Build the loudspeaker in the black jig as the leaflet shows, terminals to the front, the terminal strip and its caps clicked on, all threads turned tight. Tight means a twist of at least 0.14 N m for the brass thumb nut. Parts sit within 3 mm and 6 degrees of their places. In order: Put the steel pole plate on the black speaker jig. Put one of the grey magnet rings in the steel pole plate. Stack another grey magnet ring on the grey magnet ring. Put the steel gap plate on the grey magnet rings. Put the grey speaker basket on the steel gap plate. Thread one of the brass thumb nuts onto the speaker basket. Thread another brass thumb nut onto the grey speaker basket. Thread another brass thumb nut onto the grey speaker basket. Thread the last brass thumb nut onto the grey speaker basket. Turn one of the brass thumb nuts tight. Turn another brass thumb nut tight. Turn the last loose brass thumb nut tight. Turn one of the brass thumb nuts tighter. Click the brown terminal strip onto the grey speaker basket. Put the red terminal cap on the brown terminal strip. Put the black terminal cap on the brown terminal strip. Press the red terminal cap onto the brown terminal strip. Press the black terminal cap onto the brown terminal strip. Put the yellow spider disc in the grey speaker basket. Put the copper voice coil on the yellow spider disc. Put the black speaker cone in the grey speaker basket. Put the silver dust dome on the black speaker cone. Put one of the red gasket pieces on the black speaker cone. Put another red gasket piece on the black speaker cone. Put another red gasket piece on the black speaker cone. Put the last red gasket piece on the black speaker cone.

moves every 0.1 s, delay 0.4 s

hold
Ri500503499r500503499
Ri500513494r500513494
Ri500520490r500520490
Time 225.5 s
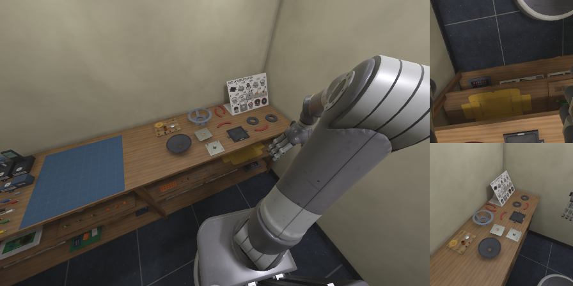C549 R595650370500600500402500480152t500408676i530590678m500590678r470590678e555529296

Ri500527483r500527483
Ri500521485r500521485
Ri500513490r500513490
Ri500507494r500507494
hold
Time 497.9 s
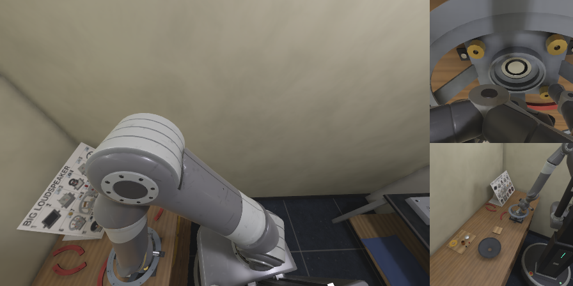C549 R415697269462592511485505401017t500530622i530447561m500570682r470445558e473542283

R482501517t500500499
R480497514t500500502
R487490509t500500502
R500485502t500500499
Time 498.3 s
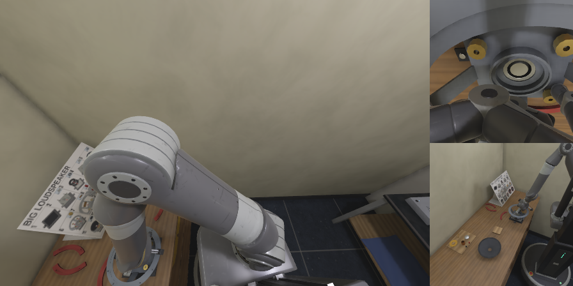C549 R412698272463592508488504401027t500530622i530447561m500581679r470445558e471544284

R518490491
R526499482t500500499
R519508487t500500502
R506513496t500500502
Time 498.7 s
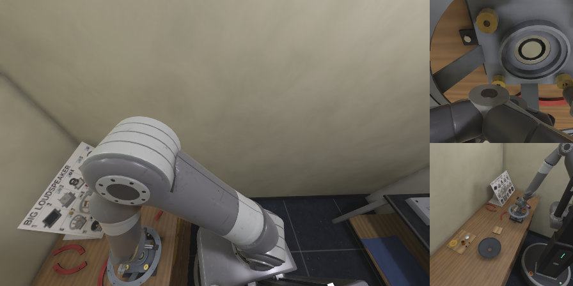C549 R408695274462592510486505401024t500530623i530447561m500577681r470445558e474542282

R496510501t500500499
R490504504t500499498e495504498
R489503511t500500499
R486503516t500500502
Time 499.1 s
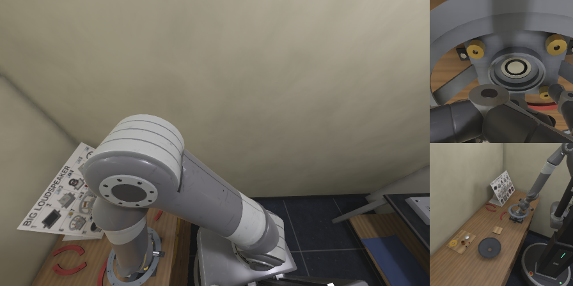C549 R415697269462592511485505401016t500530623i530447561m500570682r470445558e473542282

R482501517t500501502
R481497515t500500499
R487489508t500500498
R500485502t500500499
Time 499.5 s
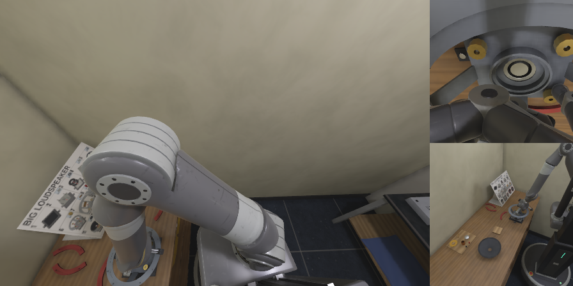C549 R411698272463592508489504401032t500530623i530447561m500585678r470445558e472544284

R517490491t500500502
R526500483t500500502
R519508487t500499499
R506513496t500499498
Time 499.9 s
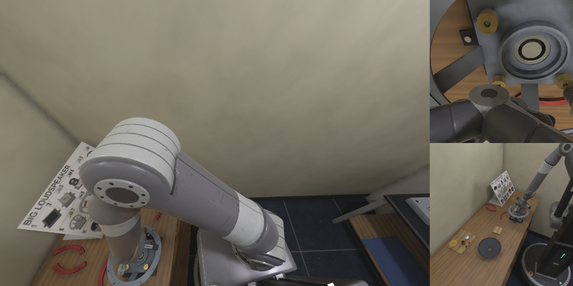C549 R408695274462592510486505401023t500530622i530447561m500576681r470445558e474542281

R496509501t500500499
R491504503t500501502
R489503510t500501502e495504499
R486503516t500500499
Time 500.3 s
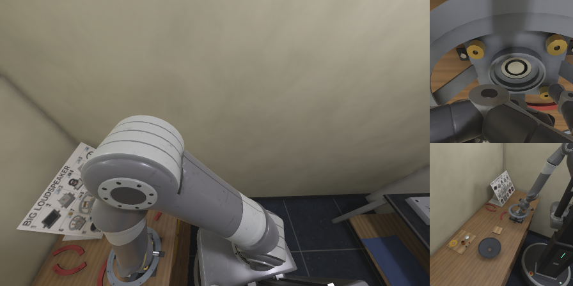C549 R415697269462592511485505401017t500530622i530447561m500570682r470445558e473542281

R481501517t500499498
R479497514t500499500
R481490508t500500502
R492485502t500501502
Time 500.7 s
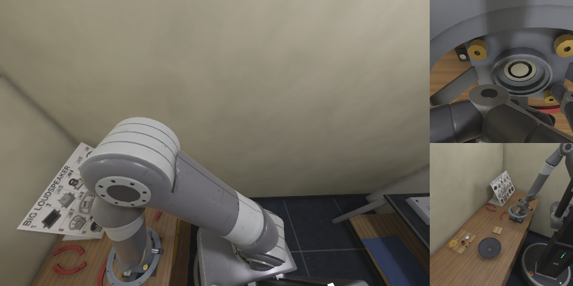C549 R412698272463592508489504401024t500530623i530447561m500578680r470445558e472543283

R516491492t500500499
R526498483m500492502
R519501487t500500499
Rt500500502
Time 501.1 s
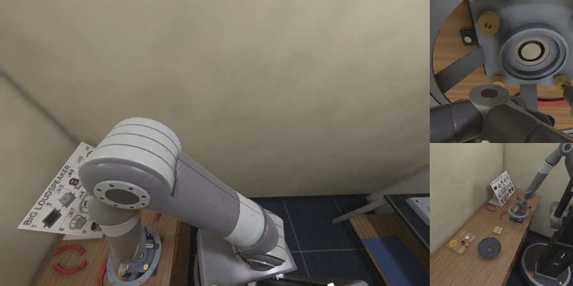C549 R408695274462592509487505401024t500530624i530447561m500577681r470445558e475541280

Rt500501501
Rt500500499
hold
Rt500499500
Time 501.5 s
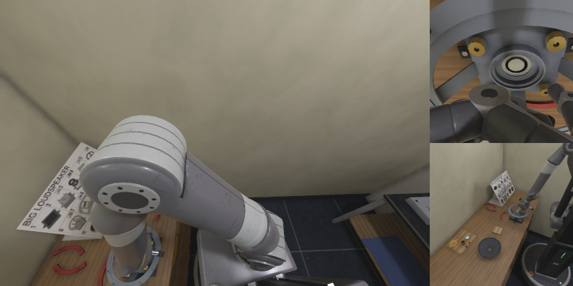C549 R415694269462592511485505401016t500530623i530447561m500569682r470445558e476540279

R498503498t500500502
R496508494t500501502
R496509493t500500499
R498507497
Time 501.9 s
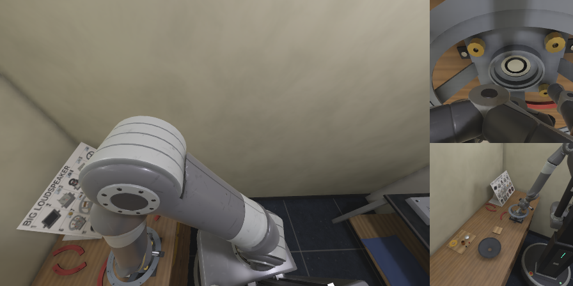C549 R415694269462592511485505401016t500530622i530447561m500569682r470445558e476540279

R498505506t500500499
R496503516t500500502
R494502520t500501502
R492503520t500500499e497503507
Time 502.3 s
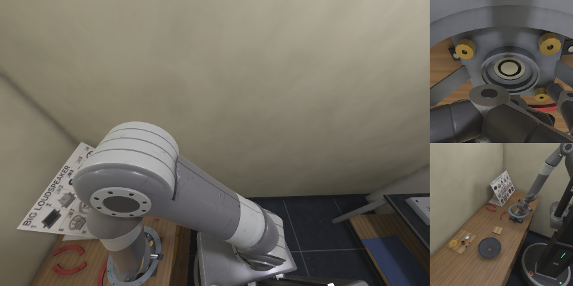C549 R413698267462592511485505401016t500530622i530447561m500569682r470445558e472543279

R490503518e496504504
R488502515t500500499e496504502
R489502513t500500502e496503500
R491501512t500500502
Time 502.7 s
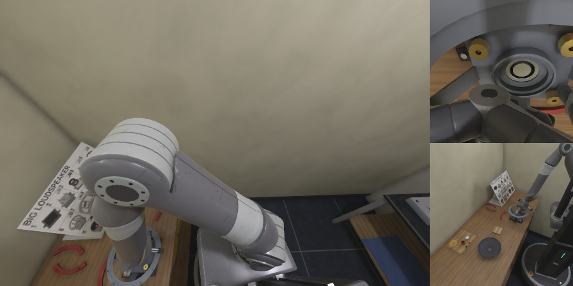C549 R412699273463592509488505401032t500530624i530447561m500586678r470445558e471544283

R492500510t500499499
Rt500499498
Rt500500499
R492500508t500501502
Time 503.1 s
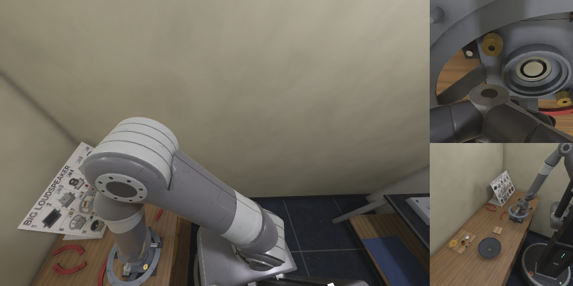C549 R410700275463592507491504401041t500530624i530447561m500595674r470445558e470545285

R489499508t500501502
R487498508t500500499
R488496504t500499498
R493492501t500499500
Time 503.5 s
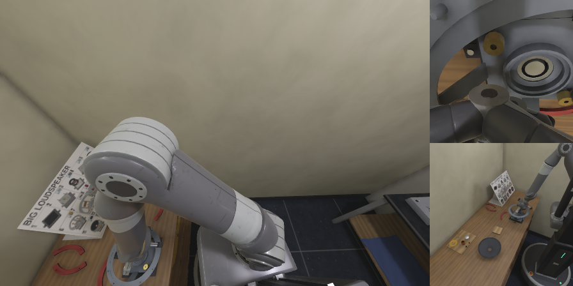C549 R410700275463592507491504400042t500529622i530447561m500595674r470445558e470545285

R501486499t500500502
R510485497t500501501
R521491493t500500499
R523497491
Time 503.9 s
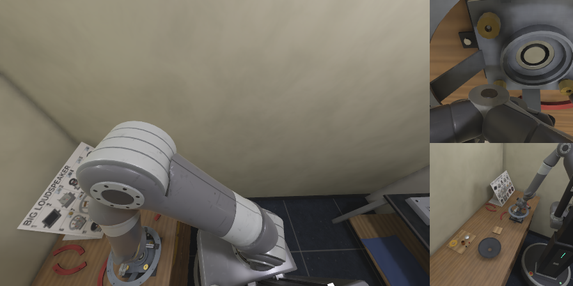C549 R406697274462592510486505401030t500529622i530447561m500583679r470445558e471544281

R514499495t500500499
Rt500500502
Rt500501501
Rt500500499
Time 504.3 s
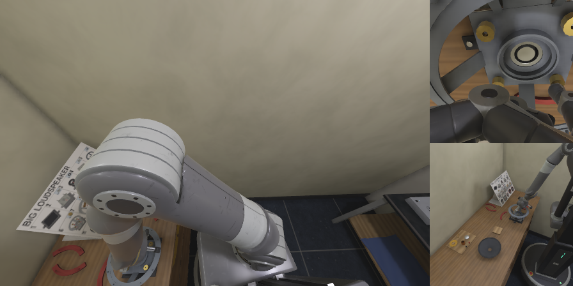C549 R413694272462592511485505401016t500530622i530447561m500570682r470445558e477540278

R500502498
R499508491t500499500
R498512487t500500502
R499510491t500501502
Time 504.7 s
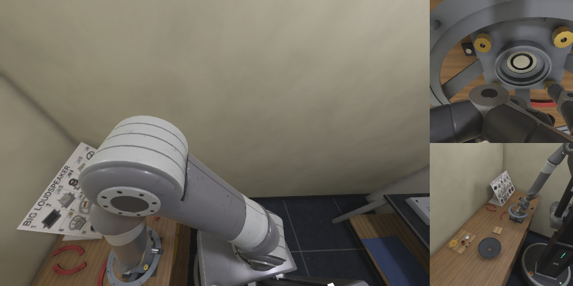C549 R414694271462592511485505401016t500530623i530447561m500570682r470445558e477539278

R498506500t500500499
R497503512
R495502519t500500499
R493503521t500500502e498503508
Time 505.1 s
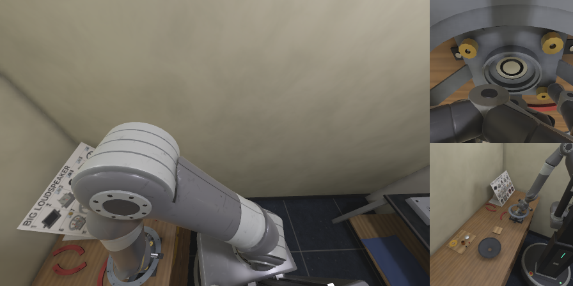C549 R413698267462592511485505401016t500530624i530447561m500569682r470445558e473543278

R491503519t500501502
R489503516t500500499
R489502514
Rt500500499
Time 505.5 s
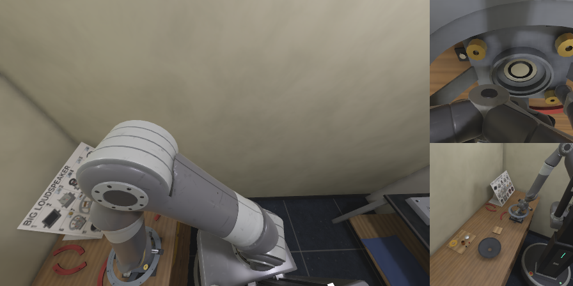C549 R412699272462592509488505401030t500529622i530447561m500584679r470445558e471544282

Rt500500502
Rt500500502
Rt500499499
R491500508t500499498
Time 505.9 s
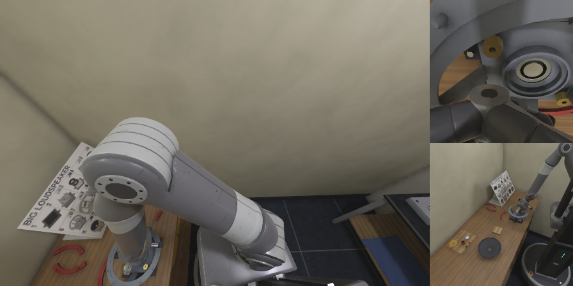C549 R411700275463592507491504400039t500530622i530447561m500593675r470445558e471544284

R487500508t500500499
R484499507t500501502
R484496504t500501502
R492493501t500500499
R501486500t500499498
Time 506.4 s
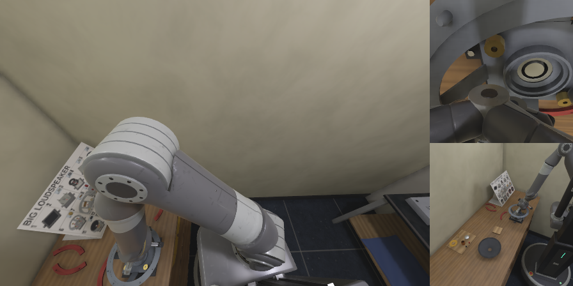C549 R410700275463593507492504400040t500529622i530447561m500593675r470445558e470544284

R510485498t500499500
R520491493t500500502
R523497491t500501502
R514499495t500500499
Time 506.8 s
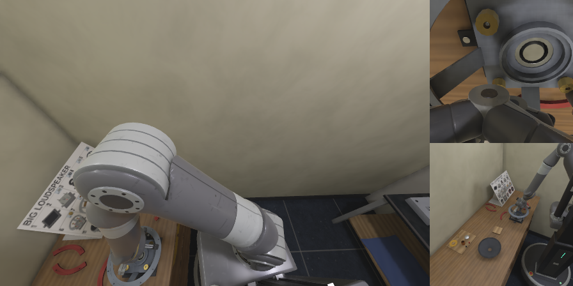C549 R406697274462592509487505401031t500530623i530447561m500584679r470445558e473542278

R504500499
Rt500500499
Rt500501501
R501502498t500501501
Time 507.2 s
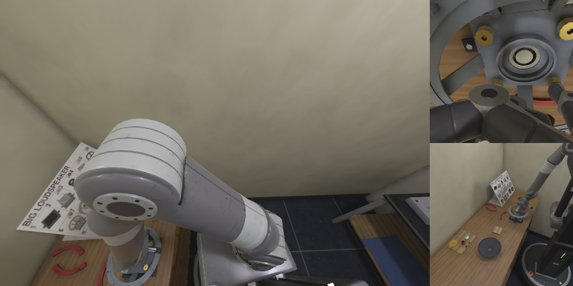C549 R414693271462592511485505401016t500530624i530447561m500570682r470445558e477539277

R500508491t500500499
R498512487t500499499
R498510491t500499500
R498506500t500500502
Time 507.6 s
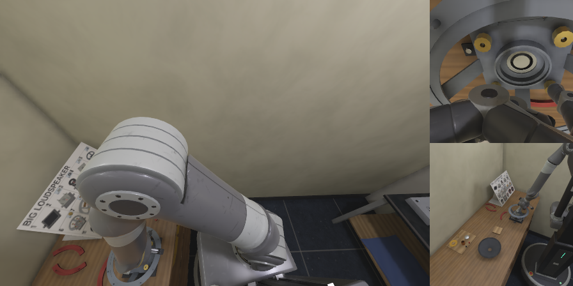C549 R414694271462592511485505401016t500530623i530447561m500570682r470445558e477540277

R497503512t500501501e497503505
R494502519t500500499e498502508
R492503520e497503510
R490503519t500499500
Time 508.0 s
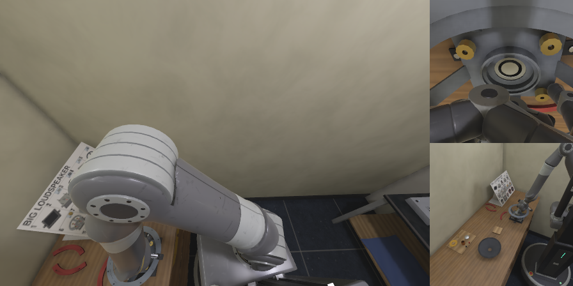C549 R413698267462592511485505401017t500529622i530447561m500570682r470445558e472543278

R488503517t500500502
R487502514t500501501
R488501512t500500499
hold
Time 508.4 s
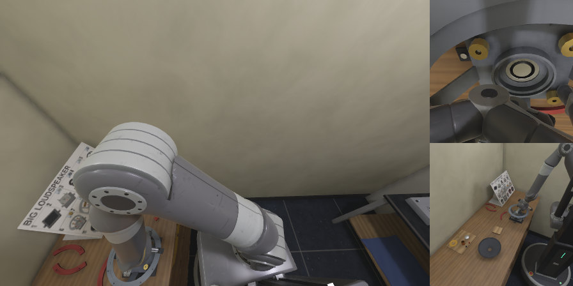C549 R412699273463592509488505401032t500530622i530447561m500586678r470445558e471544282

R491500510t500500499
Rt500500502
R490500508t500501502
R488500508t500500499
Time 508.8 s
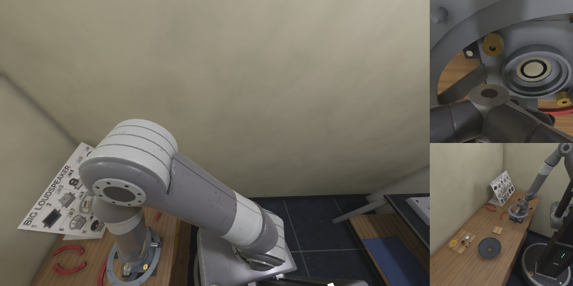C549 R410700275463593507492504400040t500530623i530447561m500594675r470445558e470544283

R486498507t500499498
R486495504t500500499
R493492500t500500502
R502487499t500501502
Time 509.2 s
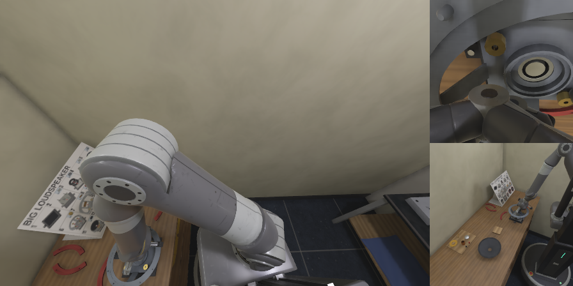C549 R410700275463593507492504400040t500530624i530447561m500594675r470445558e470545283

R506485499t500500499
R505491499t500499498
R501497500t500499500
Rt500500502
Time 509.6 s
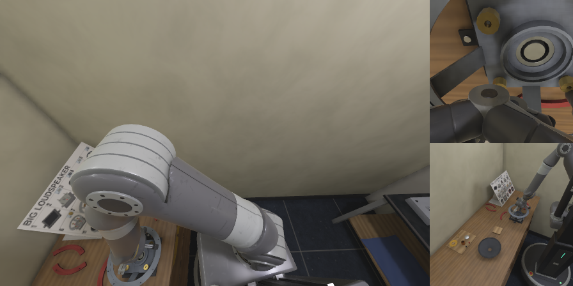C549 R406697274462592510486505401029t500530623i530447561m500583679r470445558e473542277

Rt500501501
Rt500500499
hold
R501493500t500500499
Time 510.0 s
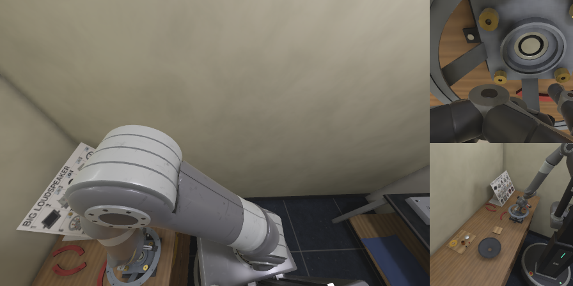C549 R407694274462592510485505401017t500529622i530447561m500570682r470445558e475541275

R501483500t500500502
R500476500t500501501e520487494
R500474500t500500499e521487508
R500475501e521489515
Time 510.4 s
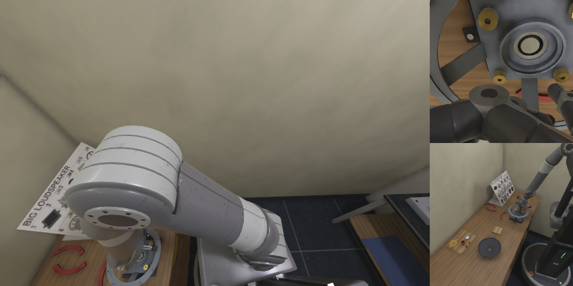C549 R408693274462592511485505401016t500530622i530447561m500570682r470445558e476540274

R501481502501499497500t500499500
R503487499501498493500t500500502
R504490499501497491500t500501502
R504490500501497491500t500500499
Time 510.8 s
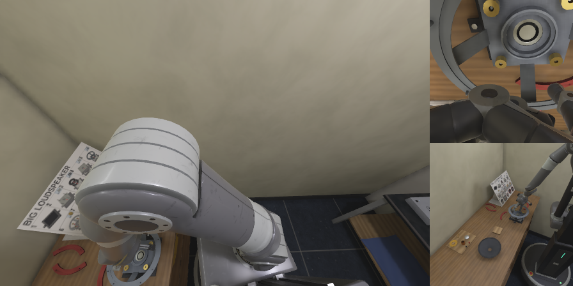C549 R407683274462592511485505401016t500530623i530447561m500570682r470445558e485534276

R505490499501497491500
R507492499501495486500t500500499
R509496499502493479500t500500502e483511514
R511500499501491473500t500501502e473516505
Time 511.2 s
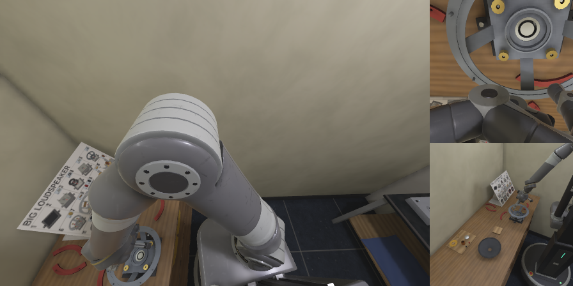C549 R409676274472595511490509401016t500530623i530447561m500570682r470445558e488533283

R514502498500490469500t500500499e464521496
R515506497500489468500e458526489
R512518498499491473500t500500499e456531488
R510530499499494481500t500500502
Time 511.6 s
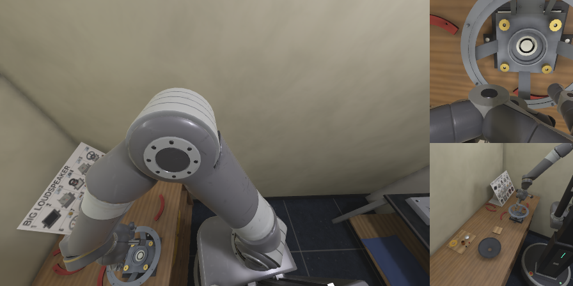C549 R413674273493599512500512401016t500530623i530447561m500570682r470445558e483537287

R512535501500497490500t500500502
R514534502t500499499
R514527502t500499498
R511519501t500500499
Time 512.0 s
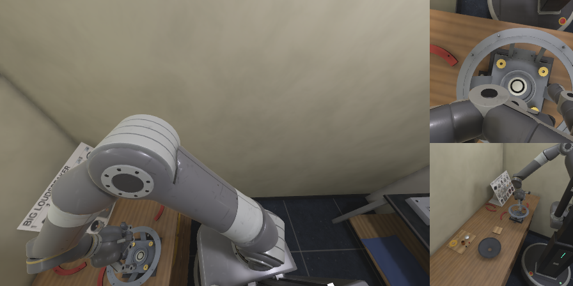C549 R420679272532594511518506402016t500530622i530447561m500570682r470445558e466549285

R506510501t500501502
R502503500500500500500t500501502
R500499500t500500499
Rt500499498
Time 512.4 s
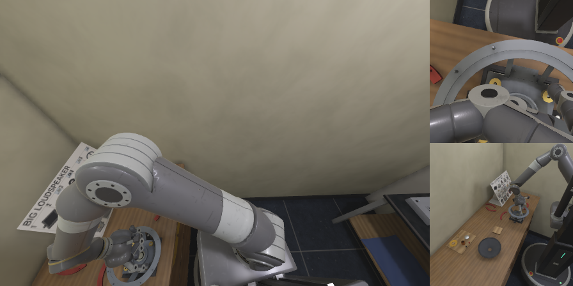C549 R425692272537592512520505402016t500529622i530447561m500570682r470445558e461555286

Rt500499500
Rt500500502
R501502500t500501502
R502509497t500500499
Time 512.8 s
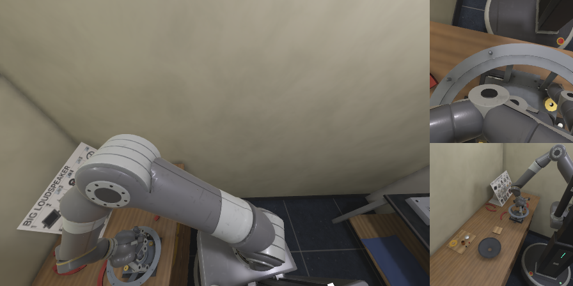C549 R426694273537592512520505402016t500530623i530447561m500570682r470445558e461555286

R502513495
R497510496t500500499
R490504499t500501501
R486501505t500501501
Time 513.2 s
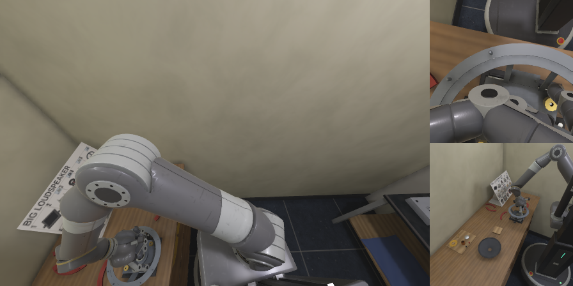C549 R426695272537592512520505402016t500530624i530447561m500570682r470445558e460556286

R481501510t500500499
R476500510t500499499
R474497507t500499500
R486490505t500500502
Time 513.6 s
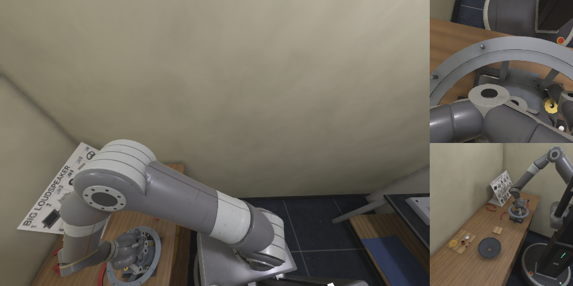C549 R425698271538592512521504402020t500530623i530447561m500573682r470445558e456559286

R503485501t500501501
R522490496t500500499
R531500493
R523509495t500499500
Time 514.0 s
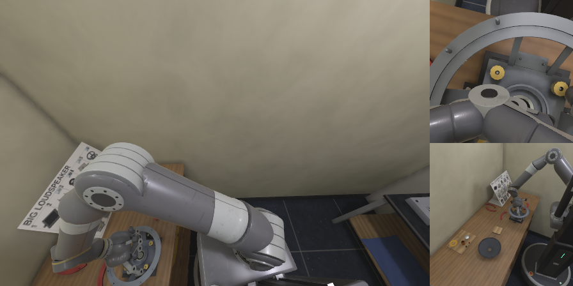C549 R418697273538592512521504402029t500529623i530447561m500582679r470445558e456561286

R509513498t500500502
R496509499t500501501
R489504500t500500499
R486501505
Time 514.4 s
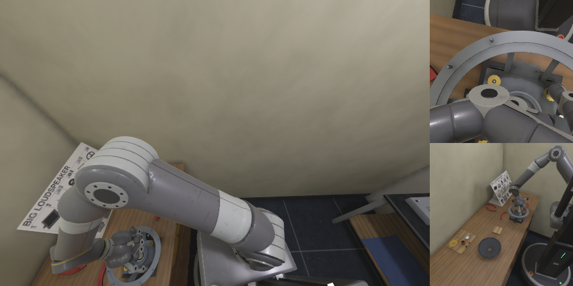C549 R426695271537592512520505402016t500530622i530447561m500570682r470445558e459556286

R481501510t500500499
R476500510t500500502
R473496507t500501502
R482489504t500500499
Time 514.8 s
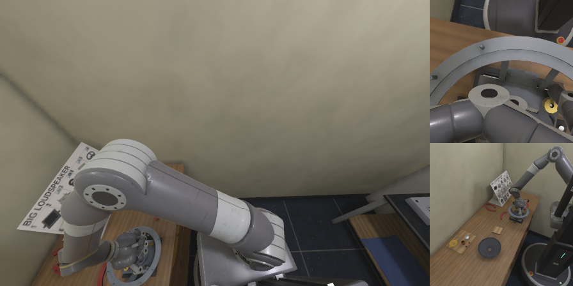C549 R424698272538591513522504402021t500530622i530447561m500574682r470445558e456559286

R501486501
R522490496t500500499
R530498493t500500502
R521501495t500500502
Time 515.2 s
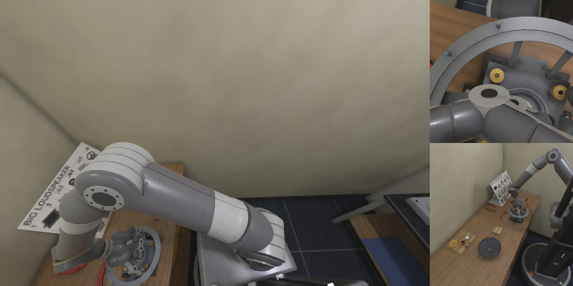C549 R418697273538592513523504403033t500530624i530447561m500587678r470445558e456561287

Rt500499499
Rt500499498
Rt500500499
Rt500501502
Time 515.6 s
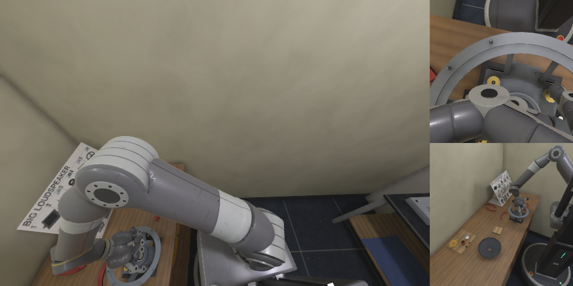C549 R427694271537592512520505402016t500530623i530447561m500570682r470445558e460555286

Rt500501502
R499503497t500500499
R498508493t500499498
R498510492t500499500
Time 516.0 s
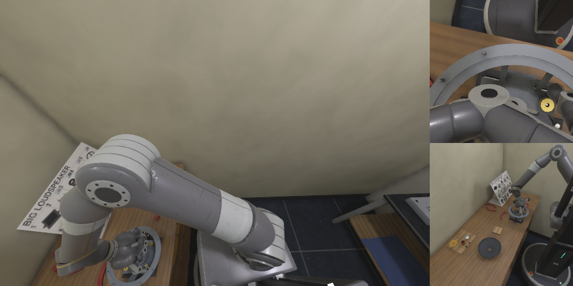C549 R427694271537592512520505402016t500529622i530447561m500569683r470445558e460555286

R499508496t500500502
R496505504t500501502
R490504512t500500499
R486504516e496505502
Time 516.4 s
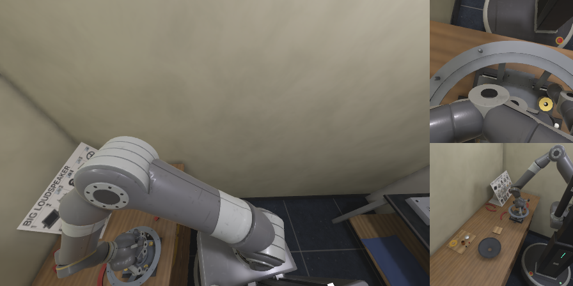C549 R426697269537592512520505402015t500530622i530447561m500568683r470445558e458557285

R484503516t500500499e497504501
R484502514t500501501e498503503
R484502513t500501501e499503504
R483502511t500500499
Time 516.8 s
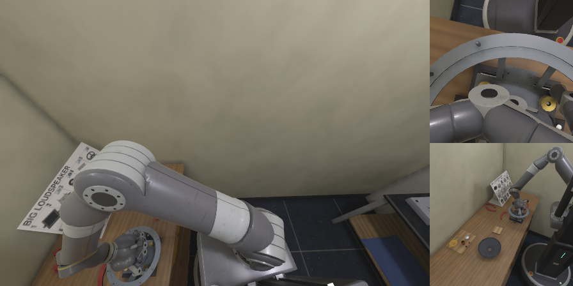C549 R424699272539591512522503403027t500530623i530447561m500581680r470445558e455560286

R484501509t500499499
R489500509t500499500
R495500510t500500502
Rt500501501
